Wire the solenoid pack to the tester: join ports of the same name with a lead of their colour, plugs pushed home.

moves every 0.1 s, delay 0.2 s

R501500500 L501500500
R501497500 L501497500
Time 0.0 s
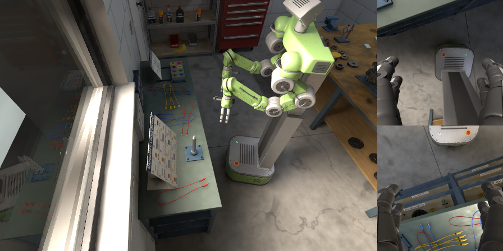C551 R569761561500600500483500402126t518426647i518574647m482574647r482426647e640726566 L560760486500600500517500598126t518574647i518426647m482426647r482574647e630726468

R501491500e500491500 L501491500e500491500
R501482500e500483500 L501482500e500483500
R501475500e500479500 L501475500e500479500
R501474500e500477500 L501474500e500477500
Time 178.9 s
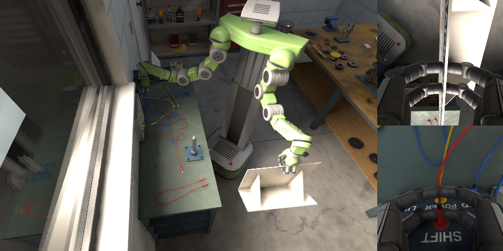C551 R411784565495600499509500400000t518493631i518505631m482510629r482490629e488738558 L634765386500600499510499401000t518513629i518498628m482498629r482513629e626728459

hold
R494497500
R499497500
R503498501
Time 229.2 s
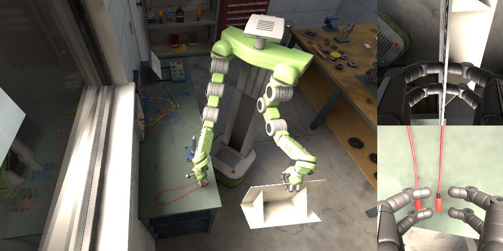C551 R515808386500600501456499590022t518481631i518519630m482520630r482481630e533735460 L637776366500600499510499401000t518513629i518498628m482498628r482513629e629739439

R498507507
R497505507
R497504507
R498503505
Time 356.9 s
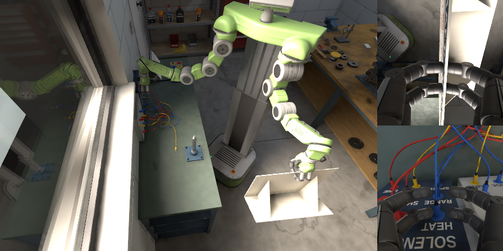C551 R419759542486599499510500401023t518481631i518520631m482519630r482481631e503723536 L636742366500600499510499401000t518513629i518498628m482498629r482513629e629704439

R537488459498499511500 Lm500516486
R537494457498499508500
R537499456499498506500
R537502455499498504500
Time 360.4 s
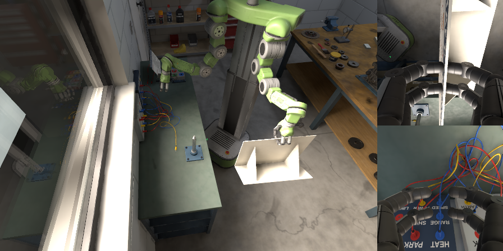C551 R448761557476597497514500401023t518481631i518520631m482519630r482481631e526735589 L628742426500600499510499401000t518513629i518498628m482498629r482513629e620704502

B458453500
B461458499
B466463499
B472468500
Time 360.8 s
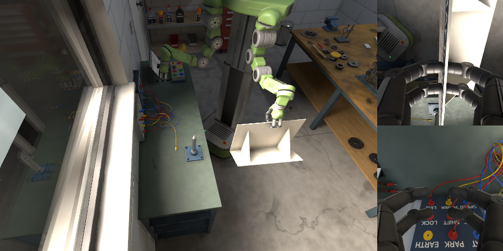C551 R444761585476597496514500401023t518481631i518520631m482519630r482481631e522735615 L623742453500600499510499400000t518513629i518498628m482498629r482513629e616704528

B478475500
B484482500
B490490500
hold
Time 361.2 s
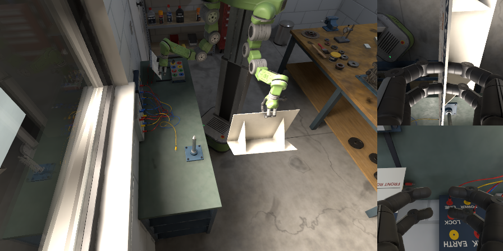C551 R442761602476597496514500401023t518481631i518520631m482519630r482481631e520735630 L621742470500600499510499400000t518513629i518498628m482498629r482513629e614704543

hold
hold
hold
hold
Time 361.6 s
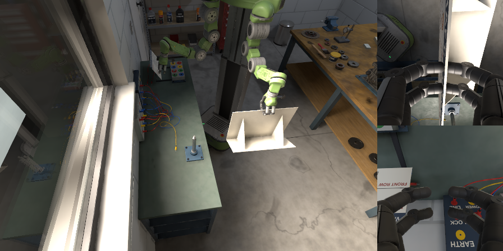C551 R442761603476597497514500401023t518481631i518520631m482519630r482481631e520735631 L621742471500600499510499400000t518513629i518498628m482498629r482513629e614704544

hold
hold
hold
hold
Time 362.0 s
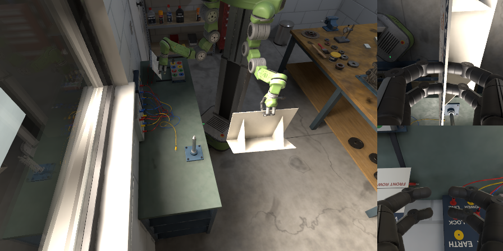C551 R442761603476597497514500401023t518481631i518520631m482519630r482481631e520735631 L621742471500600499510499400000t518513629i518498628m482498629r482513629e614704544

hold
R501501501 L501500501
R500506502e500507500 L500505502e500506500
R500515502e500515500 L500513502e500515500
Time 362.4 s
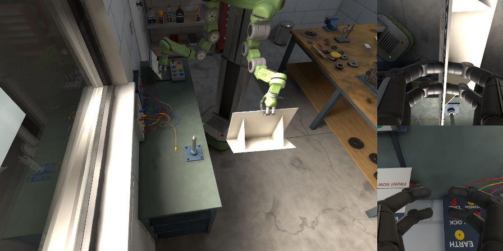C551 R442761603476597497514500401023t518481631i518520631m482519630r482481631e520735631 L621742471500600499510499400000t518513629i518498628m482498629r482513629e614704544

R500523501e500522500 L500522502e500522499
R500527501e501524500 L500525501e500526500
R500527501e501525500 L500526501e500526500
R500524501e500525500 L501523501e500525499
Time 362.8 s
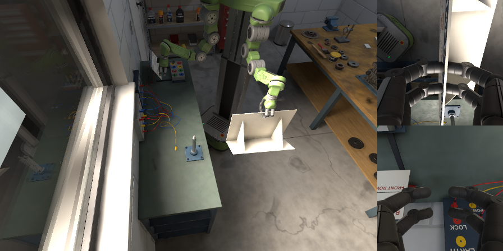C551 R442768603476597497514500401023t518481631i518520631m482519630r482481631e521743631 L621749472500600499510499400000t518513629i518498628m482498629r482513629e614713545

R501519501e499523499 L501518501e500521499
R501511501e498517499 L501510501e500514499
hold
hold
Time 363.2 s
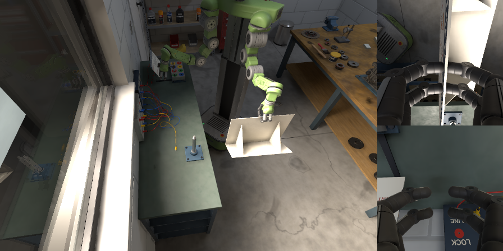C551 R442777603476597497514500401023t518481631i518520631m482519630r482481631e520752631 L621759471500600499510499400000t518513629i518498628m482498629r482513629e614721544

R500500502
hold
R500500501
R499501500500497499500
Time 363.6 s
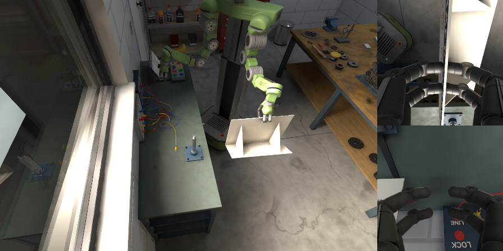C551 R442778603476597497514500401023t518481631i518520631m482519630r482481631e520752631 L621759471500600499510499400000t518513629i518498628m482498629r482513629e614721544

R497503499500491498500
R493507498500480496500
R489512496500469494500
R487516493501460493500
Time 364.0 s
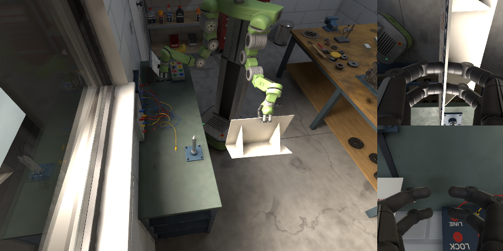C551 R441779603478598495522500402023t518481631i518520631m482519630r482481631e518751631 L621759471500600499510499400000t518513629i518498628m482498629r482513629e614721544

R485517492503456493500
R484518493504454493500
R484518493505454494500
R484518495505453495500
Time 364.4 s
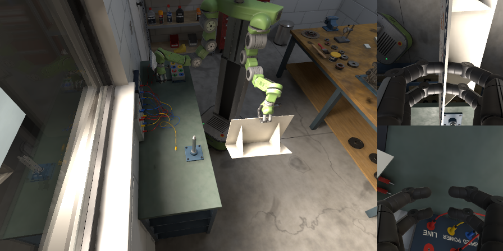C551 R436785599494599490571497430023t518481631i518520631m482519630r482481631e507747628 L621759471500600499510499400000t518513629i518498628m482498629r482513629e614721544

R483519496504453496500
R483519499504454496500
R484520501504457498500
R485519506503464499500
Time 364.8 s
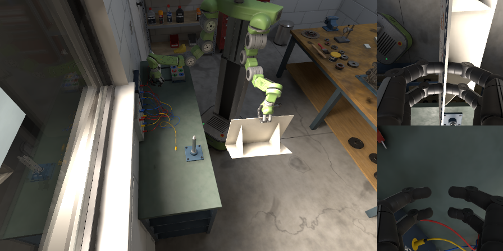C551 R429794597507600497599493488023t518481631i518520631m482519630r482481631e495741623 L621759471500600499510499400000t518513629i518498628m482498629r482513629e614721544

R486518512501473500500
R487516517499480501500
R488515520499486501500
R487512522499493501500
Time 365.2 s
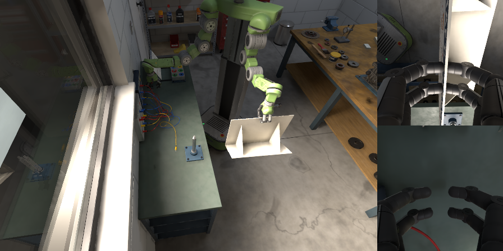C551 R422801600509599504593490534023t518481631i518520631m482519630r482481631e490739623 L621759471500600499510499400000t518513629i518498628m482498629r482513629e614721545

R485508521499499500500
R483505520500504499500 L500499501
R482503520500508499500
R482502520501511499500
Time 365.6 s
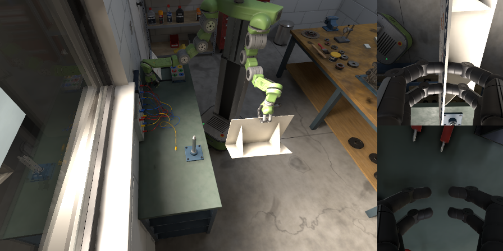C551 R416806609509600503590490542023t518481631i518520631m482519630r482481631e484737625 L621759471500600499510499400000t518513629i518498628m482498629r482513629e614721545

R483501520501512500500
R484499520502511501500
R487499521503511502500
R489498521503511503500
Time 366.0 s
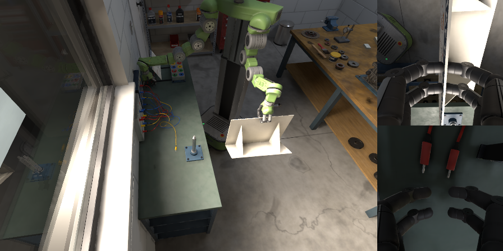C551 R409807617511599503595488528023t518481631i518520631m482519630r482481631e477733628 L621759471500600499510499400000t518513629i518498628m482498629r482513629e614721545

R491497521502512502500
R493496521500512502500
R496496522499512501500
R498497522498511500500
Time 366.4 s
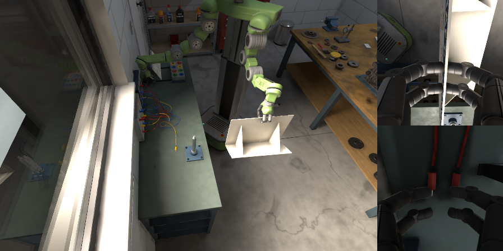C551 R404807625509599505599490512023t518481631i518520631m482519630r482481631e474731631 L621759472500600499510499400000t518513629i518498628m482498629r482513629e614721545

R497496522498511500500
R498496518498510500500
R499497513499507500500
R500498507499504500500
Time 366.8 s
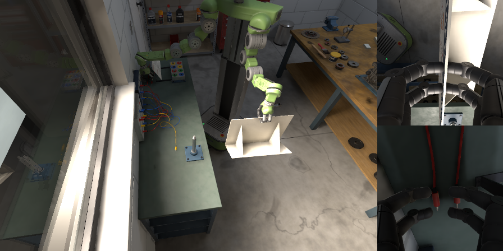C551 R402805634509600501599491496023t518481631i518520631m482519630r482481631e473730636 L621759472500600499510499400000t518513629i518498628m482498629r482513629e614721545

R501499503
hold
hold
R501499501
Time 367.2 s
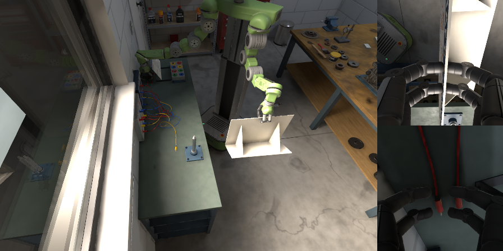C551 R402805636509600499599491491023t518481631i518520631m482519630r482481631e472730637 L621759472500600499510499400000t518513629i518498628m482498629r482513629e614721545

hold
R502499501
hold
hold
R501499500
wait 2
R501501500
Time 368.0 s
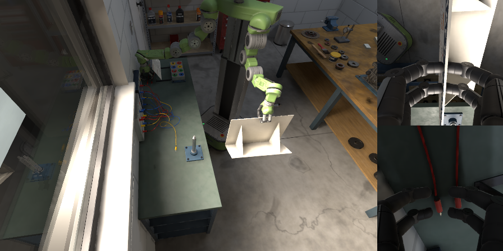C551 R402805636509600499599491491023t518481631i518520631m482519630r482481631e473730637 L621759472500600499510499400000t518513629i518498628m482498629r482513629e614721545

R501504500
R502509499
R502512498
R502512498
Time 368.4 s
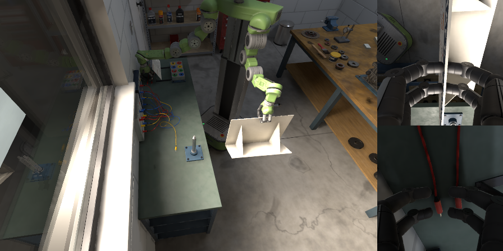C551 R402807636509600499599490491023t518481631i518520631m482519630r482481631e472730637 L621759472500600499510499400000t518513629i518498628m482498629r482513629e614721545

R501510499501500500500
R502508500
R501506500
R501504501
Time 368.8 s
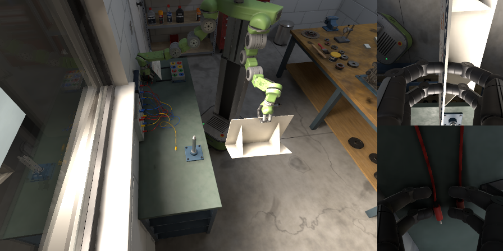C551 R403812635510600500599490491023t518481631i518520631m482519630r482481631e471730636 L621759472500600499510499400000t518513629i518498628m482498629r482513629e614721545

R502504501
hold
Rm500501502
hold
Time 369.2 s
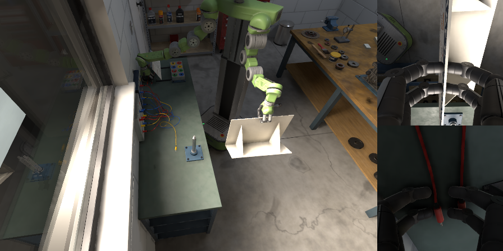C551 R403812635510600499599490491023t518481631i518520631m482518629r482481631e471729636 L621759472500600499510499400000t518513629i518498628m482498629r482513629e614721545

Rm500502502
Rm500502502
Rt500501500i500499500r500501500
Rt500501499m500500501r500502499
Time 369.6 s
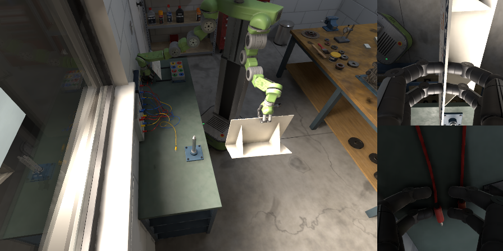C551 R403812635510599499599490491023t518481631i518520631m482519630r482481631e470729636 L621759472500600499510499400000t518513629i518498628m482498629r482513629e614721545

R501504501t500507496i500490495m500491496r500510495
R500504501t500514492i500479488m500480489r500521488
R499503501t500518489i500473481m500474482r500526482
Rt500511494i500484490m500481489r500519488
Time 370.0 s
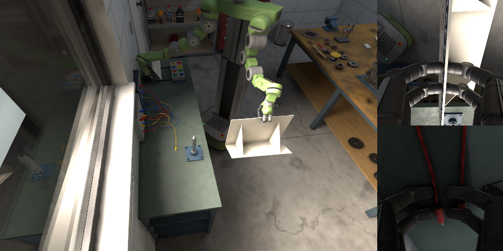C551 R402812635510599499599490491005t518489627i518509626m482512627r482488627e470728636 L621759471500600499510499400000t518513629i518498628m482498629r482513629e614721545

R501504502t500492506i500511508m500505505r500495504 L500498501
Ri500511507m500506506r500494504
Rt500492505i500511506m500507506r500492505
R503504501500499500500r500496502
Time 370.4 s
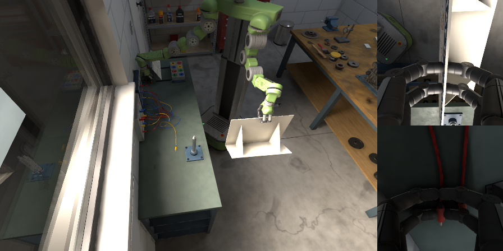C551 R402812635510600499599490491008t518487629i518511629m482514629r482486630e469727636 L621759471500600499510499400000t518513629i518498628m482498629r482513629e614721545

Rm500504503r500500499
Rr500501499
hold
Rm500500501
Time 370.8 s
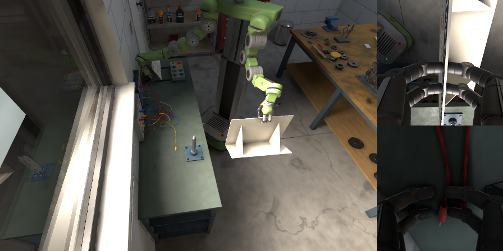C551 R402812635510599499599490492016t518484631i518516630m482519632r482483631e469727637 L621759472500600499510499400000t518513629i518498628m482498629r482513629e614721545

hold
Rt500504500i500497500m500495499r500504500
Rt500505500i500495500m500494499r500505500
Rm500494499r500505500
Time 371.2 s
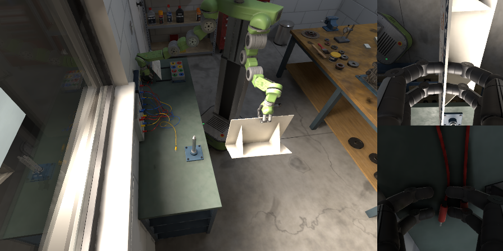C551 R402812635510599499599490492014t518485631i518515630m482518632r482484631e469727637 L621759472500600499510499400000t518513629i518498628m482498629r482513629e614721544

Rt500503500i500495500m500495499r500505500
Rt500503500i500495500m500495500r500505500
Rt500503500m500501500r500500499
Rt500504500i500495500r500500499
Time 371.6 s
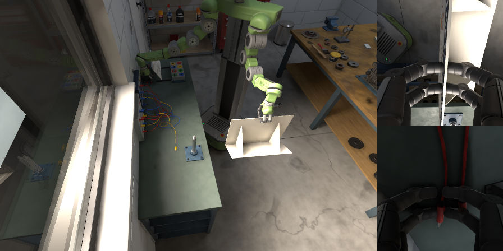C551 R402812635510599499599490492003t518490631i518509630m482513630r482488632e469727637 L621759471500600499510499400000t518513629i518498628m482498629r482513629e614721544

Rt500504500i500495500
Rt500504500i500495500
Rt500504500i500495500m500501501
Rt500505499i500495500
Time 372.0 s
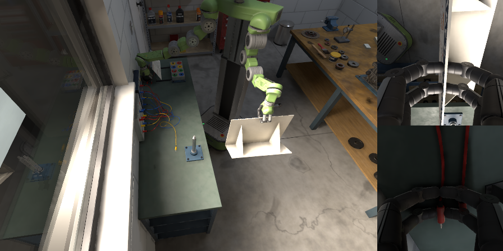C551 R402812635510599499599490491000t518494631i518506631m482513630r482488631e469727637 L621759471500600499510499400000t518513629i518498628m482498629r482513629e614721544

Rt500505499i500494500
Rt500502498i500497499m500499500r500502499
Rt500508493i500487492m500489494r500512493
Rt500516486i500477482m500478486r500523484
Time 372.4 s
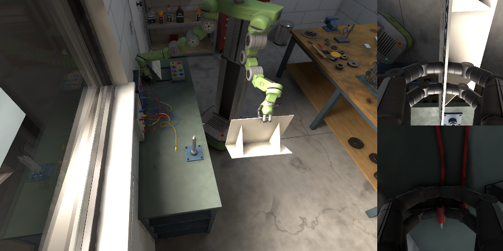C551 R402812635510600499599490491000t518495632i518506631m482513630r482488631e469727636 L621759471500600499510499400000t518513629i518498628m482498629r482513629e614721544

Rt500522480i500469471m500470476r500531474
Rt500522480i500469471r500531474
hold
hold
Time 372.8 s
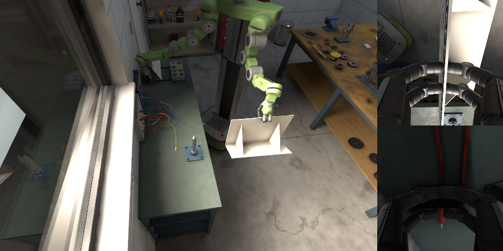C551 R402812635510599499599490492000t518496630i518506630m482512629r482490630e469727637 L621759471500600499510499400000t518513629i518498628m482498629r482513629e614721544

Rt501521482
hold
hold
hold
hold
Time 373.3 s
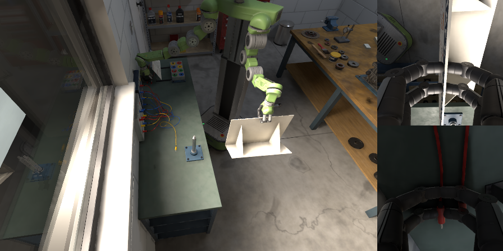C551 R402812635510599499599490492000t519497630i518506630m482512629r482490630e469727637 L621759471500600499510499400000t518513629i518498628m482498629r482513629e614721545

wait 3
R503503502
R503501501
R503498499501499501500r500530474
R504495495501498501500
R505494489500495501500
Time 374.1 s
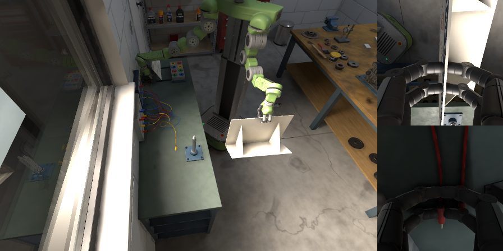C551 R402812635510599499599490492000t519497630i518506630m482512629r482490630e470728636 L621759471500600499510499400000t518513629i518498628m482498629r482513629e614721545

R505495484500493502500
R505497481500493502500
R505499481500493502500
R504500481500494502500
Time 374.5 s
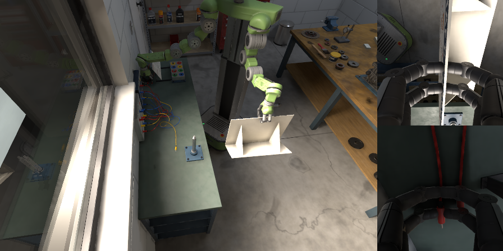C551 R404810629508600500600492500000t519497630i518506630m482512629r482490630e474732633 L621759472500600499510499400000t518513629i518498628m482498629r482513629e614721545

R503502482500495502500
R503502483500496502500
R502501485500496502500
R503501488499497502500
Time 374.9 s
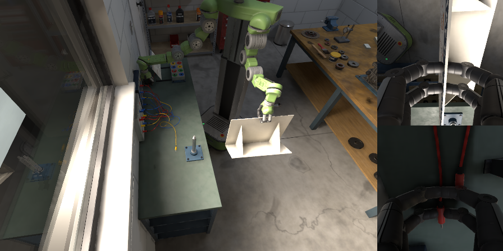C551 R405811621505600501600495508000t519497630i518506630m482512629r482490630e477734630 L621759472500600499510499400000t518513629i518498628m482498629r482513629e614721545

R502501492
hold
hold
R501499501500500500500
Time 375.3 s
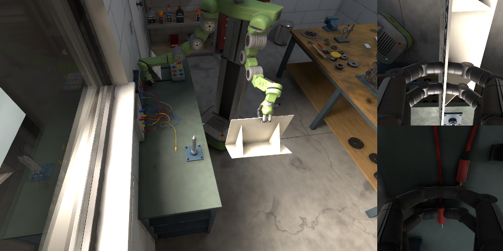C551 R405812617504600501599496510000t519497630i518506630m482512629r482490630e478735628 L621759471500600499510499400000t518513629i518498628m482498629r482513629e614721545

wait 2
R501501500t499513488i500477481m500477484r500523482
R501502500t499499496i500495494m500492495r500507494
R501503501t500488501i500510500m500504501r500495500
R500503501t500488501i500513501m500506501r500493500
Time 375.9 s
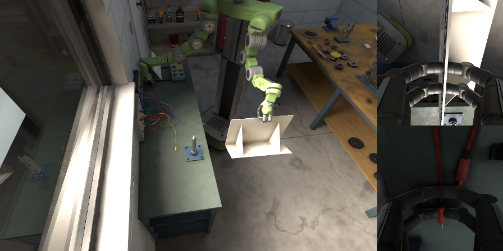C551 R405812617504600501599496510000t518496630i518505630m482512629r482490630e478735628 L621759472500600499510499400000t518513629i518498628m482498629r482513629e614721545

Rm500506502r500493502
R501502501i500508502r500495501
R502502501i500506503m500501501r500499501
Ri500506503
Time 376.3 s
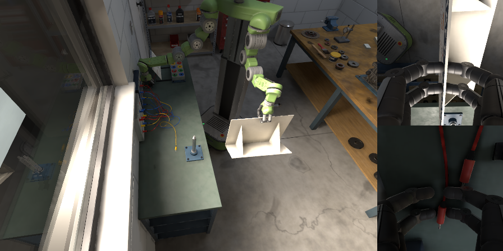C551 R405813617503600501599497510016t518483630i518515629m482518631r482483630e477735628 L621759472500600499510499400000t518513629i518498628m482498629r482513629e614721545

hold
Ri500506503
Ri500505503
Ri500505504
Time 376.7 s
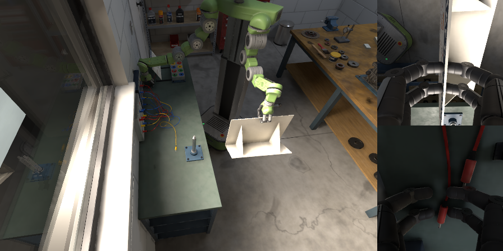C551 R405813617503600501599497510018t518483630i518517629m482518631r482483631e477735628 L621759471500600499510499400000t518513629i518498628m482498629r482513629e614721545

hold
hold
Ri500505504
Ri500505505m500499500
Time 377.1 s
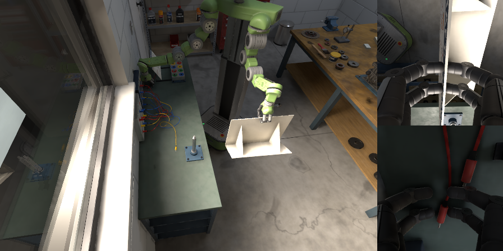C551 R405813617503600501599497510018t518483630i518517629m482518631r482483631e477735628 L621759471500600499510499400000t518513629i518498628m482498629r482513629e614721545

R503503501t501504500i500499503m500495500r500504500
R503504501t501505500i500496501m500494499r500505499
Ri500496500m500494499r500505499
Rt500503500i500501501m500500499r500505500
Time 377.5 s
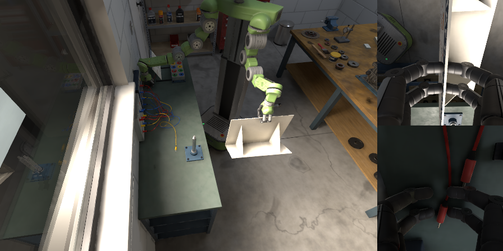C551 R405813617503600501599497510015t518485630i518516630m482516631r482485631e477735628 L621759471500600499510499400000t518513629i518498628m482498629r482513629e614721545

Rt500503500m500501500r500500501
Rt500503500r500499500
Rt500504500
Rt500504500
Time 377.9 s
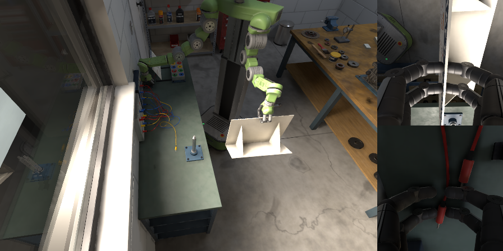C551 R405813617503600501599497510009t519489631i518515629m482515631r482488631e477735628 L621759471500600499510499400000t518513629i518498628m482498629r482513629e614721544

Rt500504500
Rt500503500
Rt500503500
Rt500503500
